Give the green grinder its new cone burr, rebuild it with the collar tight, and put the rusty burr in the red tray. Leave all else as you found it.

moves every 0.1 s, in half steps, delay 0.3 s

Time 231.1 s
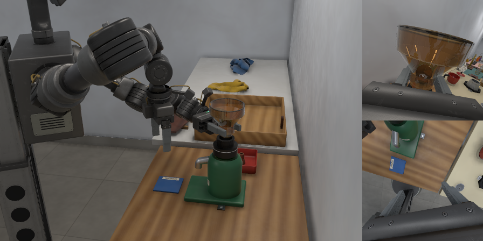C526 R483633489499600500534500406094e469550430 L537635509559500419419500441050e455646613

L498508501
L500510500
L501512502
L503512501
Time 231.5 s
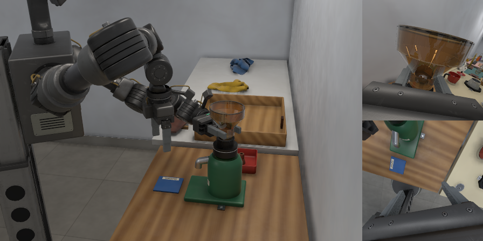C526 R483633489499600500534500406094e469550430 L537637509559500419419500441050e455647612

L503510501
hold
hold
hold
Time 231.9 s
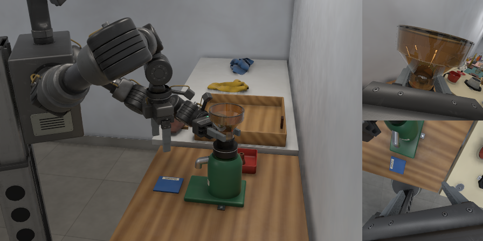C526 R483633489499600500534500406094e469550430 L536639509559500419419500441050e454647612

L501500502500500500518
hold
hold
L500500500
L497500506500500500531
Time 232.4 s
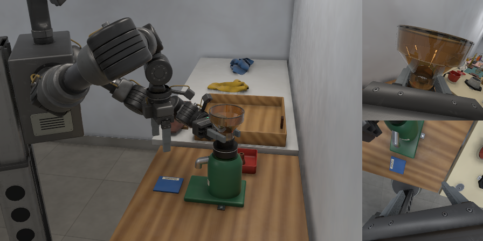C526 R483633489499600500534500406094e469550430 L536640509559500419419500441050e454648612

L484500520
L470500541
L457498560
L450498571e467534573
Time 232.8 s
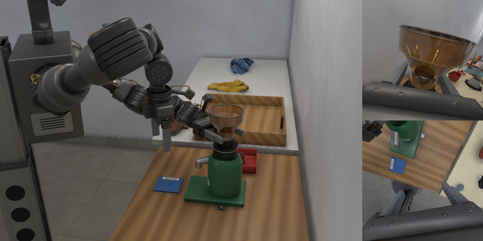C526 R483633489499600500534500406094e469550430 L536640509559500419419500441082e454648613

L446500573
L447500570
L452498567
L460498556
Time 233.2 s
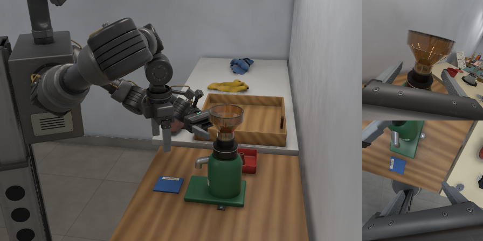C526 R483633489499600500534501406094e469550430 L528640521559500420420500441099e449654626

L473500538
L484500518
L494500506
hold
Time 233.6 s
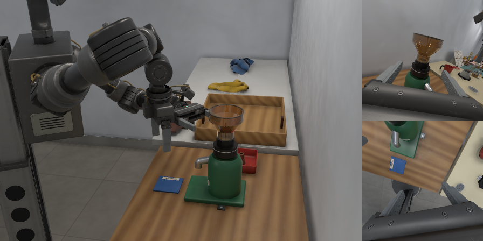C526 R483633489499600500534501406094e469550430 L518640535559500420420500441099e441658640

hold
hold
hold
hold
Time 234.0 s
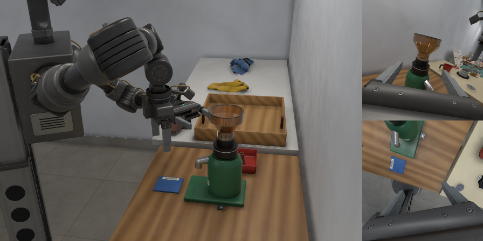C526 R483633489499600500534500406094e469550430 L516640537559500419419500441099e440659643

L499498498
hold
hold
L500500500
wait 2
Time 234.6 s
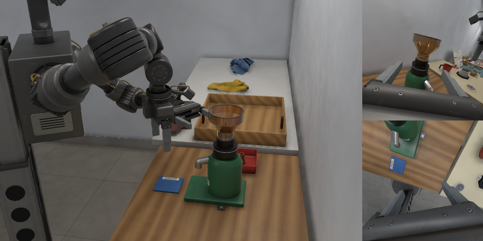C526 R483633489499600500534500406094e469550430 L516640537559500419419500441099e440659643

hold
hold
hold
hold
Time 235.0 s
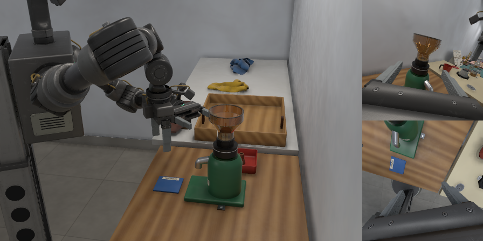C526 R483633489499600500534500406094e469550430 L516640537559500419419500441099e440659643

hold
hold
hold
hold
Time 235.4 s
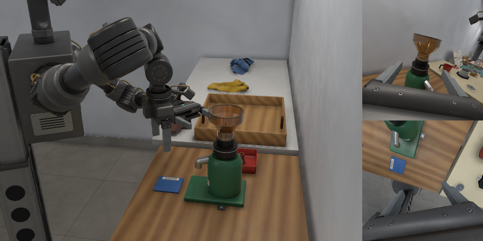C526 R483633489499600500534500406094e469550430 L516640537559500419419500441099e440659643

done
